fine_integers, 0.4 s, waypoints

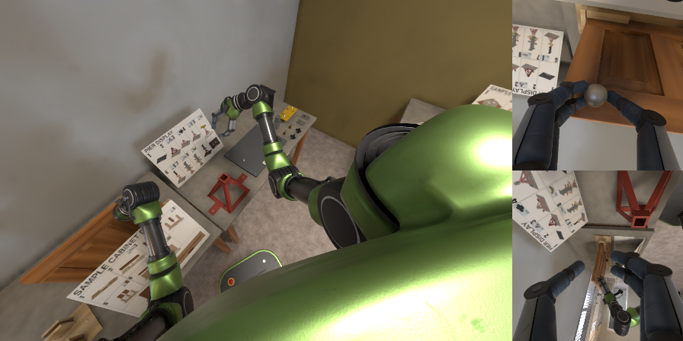R 676 -161 372, -1 63 -77, -91 -33 -27, 36, tips 0 -27 146, 12 26 146, -12 26 147. L 550 275 286, 58 20 -79, -41 91 -8, 22, tips 0 19 145, 12 -21 146, -12 -18 146. Base. Camera 94 -33 960, 45 -25 -86, -48 -88 0
67601,-16058,37218,-21308,13510,4879,3604,0,-2725,14581,1151,2590,14629,-1152,2588,14669,54990,27473,28585,-5514,24164,856,2177,0,1949,14462,1152,-2113,14626,-1151,-1764,14587,0,0,0

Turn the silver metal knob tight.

67585,-16054,37225,-21309,13506,4880,3571,0,-2717,14585,1152,2643,14622,-1152,2642,14663,55103,27166,28647,-2094,24514,10624,673,0,1159,14229,1151,-1270,14414,-1151,-1134,14388,0,16,0
